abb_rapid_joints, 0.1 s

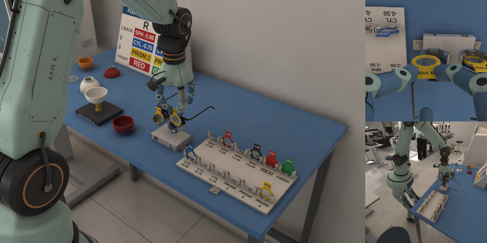R joints 4 15 108 0 47 -55, 442 -30 135, 2 -1 -100, 62 78 1, 44, tips 0 -18 147, 15 9 147, -47 27 147. Torso joints 270. Base. Camera -292 -488 688, 70 42 -57, 50 -86 -2
MoveAbsJ [3.6,14.8,108.5,0.1,47.4,-55.3], vmax, fine, tool0;
g_MoveTo 43.6;
Set_thumb [0.0,-17.6,146.6];
Set_index [15.1,8.9,146.7];
Set_middle [-46.8,27.5,146.7];
Set_torso [269.9];
Set_base [0.0,0.0,0.0];

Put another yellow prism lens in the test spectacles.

MoveAbsJ [2.3,16.2,107.3,0.3,47.0,-54.2], vmax, fine, tool0;
g_MoveTo 28.8;
Set_thumb [0.0,-12.8,145.3];
Set_index [10.3,1.6,143.3];
Set_middle [-46.5,27.4,146.7];
Set_base [-0.1,0.0,0.0];
